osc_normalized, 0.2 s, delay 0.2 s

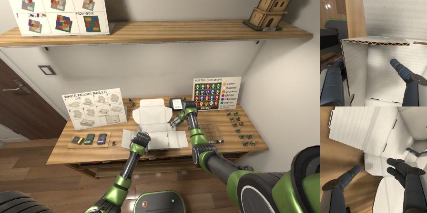R 607 -177 52, -17 57 -80, -43 69 58, 60, tips 0 -39 146, 12 38 147, -12 38 146. L 459 64 24, -9 0 -100, 99 -3 -9, 68, tips 0 48 146, 12 -38 146, -12 -38 147. Base. Head -5 50. Camera 106 -9 894, 64 -6 -76, -10 -100 0

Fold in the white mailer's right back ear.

[-0.017, 0.077, -0.002, 0.013, -0.012, -0.012, 0.05, 0.000, 0.000, 0.000, 0.000, 0.000, 0.000, 0.000, 0.000, 0.000, 0.000, 0.000, 0.000, -0.002, 0.003, 0.000, -0.08, 0.000, -0.022, 0.001, 0.000, 0.000, 0.000, 0.000, 0.000, 0.000, 0.000, 0.000, 0.000, 0.000, 0.000]
